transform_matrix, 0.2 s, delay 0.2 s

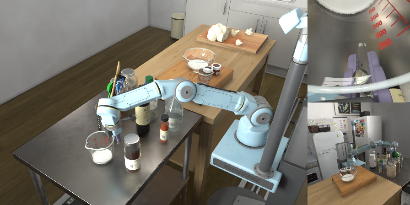R 535 475 75, -4 -17 -98, 96 -28 1, 13. Base. Camera -132 1188 969, 45 -68 -58, -83 -55 0
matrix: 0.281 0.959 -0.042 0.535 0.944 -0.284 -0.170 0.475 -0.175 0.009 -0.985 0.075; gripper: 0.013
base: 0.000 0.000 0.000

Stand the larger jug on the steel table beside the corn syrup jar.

matrix: 0.282 0.959 -0.036 0.537 0.946 -0.284 -0.157 0.476 -0.161 0.010 -0.987 0.079; gripper: 0.000
